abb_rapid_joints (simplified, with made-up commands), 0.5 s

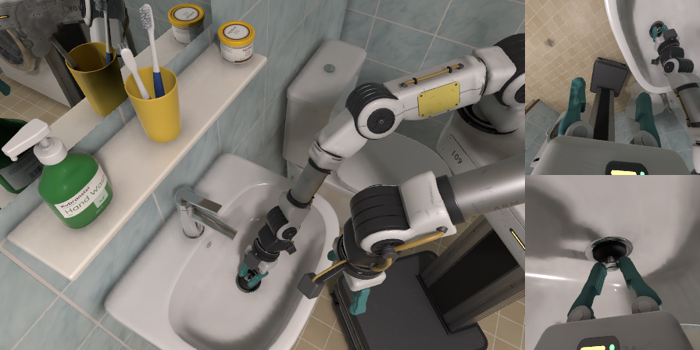R joints 9 97 20 57 -19 0 -22, 601 -106 750, 48 22 -85, -42 91 0, 18. L joints -14 29 1 96 -1 55 15, 487 68 1102, 0 0 -100, 0 -100 0, 72. Torso joints 780. Camera 684 226 1665, -18 -56 -81, -96 28 3
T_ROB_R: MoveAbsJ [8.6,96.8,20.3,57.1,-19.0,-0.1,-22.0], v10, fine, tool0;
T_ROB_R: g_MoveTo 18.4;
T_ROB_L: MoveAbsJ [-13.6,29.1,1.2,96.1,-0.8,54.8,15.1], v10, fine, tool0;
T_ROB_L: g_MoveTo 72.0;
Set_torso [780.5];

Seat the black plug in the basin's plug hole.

T_ROB_R: MoveAbsJ [8.6,96.5,20.2,57.5,-18.9,-0.1,-21.9], v10, fine, tool0;
T_ROB_R: g_MoveTo 33.5;
T_ROB_L: MoveAbsJ [-13.6,29.2,1.2,96.1,-0.8,54.7,15.1], v10, fine, tool0;
